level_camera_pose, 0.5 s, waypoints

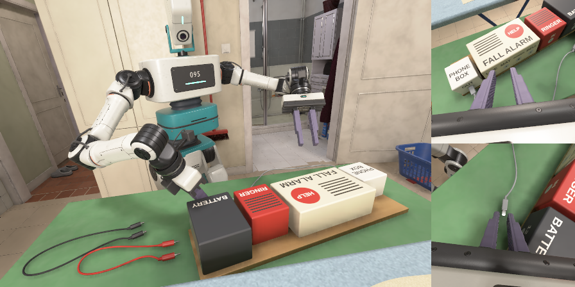R -60 370 486, 35 88 31, 68 0 -74, 18. L 269 255 608, -9 72 -69, -99 0 13, 32. Base. Camera 410, -3 36 93, 100 9 0
R485592371535588531568500426018 L567564402491572431401500513032 B500500500

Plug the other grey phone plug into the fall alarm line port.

R486599372535588532567500426000
